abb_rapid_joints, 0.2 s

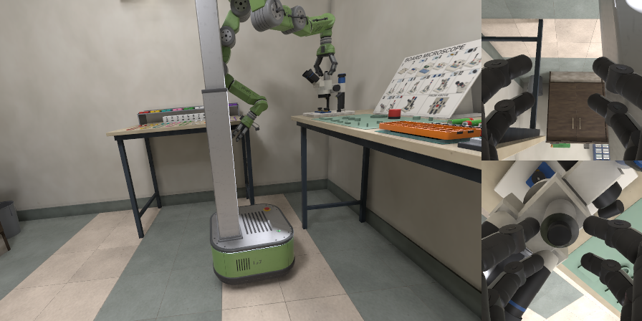R joints -34 18 62 23 134 128 -145, 520 101 1056, 0 1 -100, 69 -73 0, 35, tips 18 -25 146, 18 26 146, -18 25 147, -18 -25 147. L joints -9 -33 2 85 142 118 -127, -12 205 732, -67 8 -74, -11 -99 0, 50, tips 18 33 147, 18 -33 147, -18 -33 147, -18 33 147. Torso joints 845. Base. Camera -150 -1167 943, 11 96 -26, 99 -14 -8
T_ROB_R: MoveAbsJ [-34.0,17.7,61.9,23.0,134.4,128.0,-145.2], vmax, fine, tool0;
T_ROB_R: g_MoveTo 35.2;
T_ROB_R: Set_thumb [18.5,-25.4,146.4];
T_ROB_R: Set_index [18.4,25.9,146.4];
T_ROB_R: Set_middle [-18.4,25.3,146.6];
T_ROB_R: Set_ring [-18.4,-25.0,146.6];
T_ROB_L: MoveAbsJ [-9.1,-33.0,1.7,85.0,142.0,118.1,-127.3], vmax, fine, tool0;
T_ROB_L: g_MoveTo 49.8;
T_ROB_L: Set_thumb [18.4,33.0,146.5];
T_ROB_L: Set_index [18.4,-32.8,146.9];
T_ROB_L: Set_middle [-18.4,-32.8,146.9];
T_ROB_L: Set_ring [-18.4,32.8,146.9];
Set_torso [845.1];
Set_base [0.0,0.0,0.0];

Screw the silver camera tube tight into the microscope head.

T_ROB_R: MoveAbsJ [-34.1,17.9,61.9,22.9,134.3,128.1,-145.2], vmax, fine, tool0;
T_ROB_R: g_MoveTo 30.9;
T_ROB_R: Set_thumb [18.5,-22.4,146.4];
T_ROB_R: Set_index [18.4,22.8,146.4];
T_ROB_R: Set_middle [-18.4,21.3,146.6];
T_ROB_R: Set_ring [-18.4,-21.1,146.6];
T_ROB_L: g_MoveTo 50.2;
T_ROB_L: Set_thumb [18.4,32.9,146.5];
T_ROB_L: Set_index [18.4,-33.1,147.0];
T_ROB_L: Set_middle [-18.4,-33.1,147.0];
T_ROB_L: Set_ring [-18.4,33.1,147.0];
